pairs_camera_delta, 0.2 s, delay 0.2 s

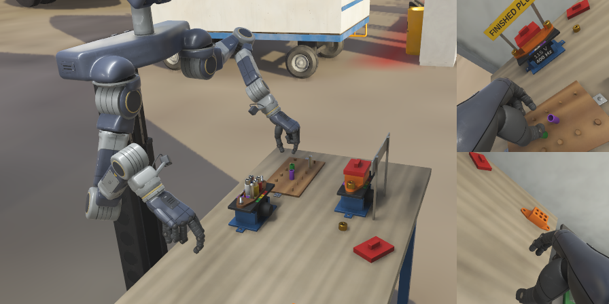R -110 220 1167, 7 91 40, 88 13 -45, 69, tips 15 5 125, 24 88 126, 6 89 126, -10 40 66, -21 39 60. L 213 -8 1713, 8 91 40, -88 -13 46, 15, tips 15 -26 125, 15 -68 126, 6 -44 74, -10 -40 66, -21 -39 60. Base. Camera 1668, -7 -91 -40

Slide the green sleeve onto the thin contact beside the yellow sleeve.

R: position x=+1 y=+1 z=+0 grip=+1 thumb thumb_x=+0 thumb_y=+0 thumb_z=+0 index index_x=+0 index_y=+0 index_z=+0 middle middle_x=+0 middle_y=+0 middle_z=+0 ring ring_x=+0 ring_y=+0 ring_z=+0 little little_x=+0 little_y=+0 little_z=+0 | L: position x=+22 y=+25 z=+57 rotation rx=-0.1 ry=+0.0 rz=+0.0 grip=+1 thumb thumb_x=+0 thumb_y=+0 thumb_z=+0 index index_x=+0 index_y=+0 index_z=+0 middle middle_x=+0 middle_y=+0 middle_z=+0 ring ring_x=+0 ring_y=+0 ring_z=-1 little little_x=+0 little_y=+0 little_z=+0 | base forward=+0 left=+0 turn_left=+0.0
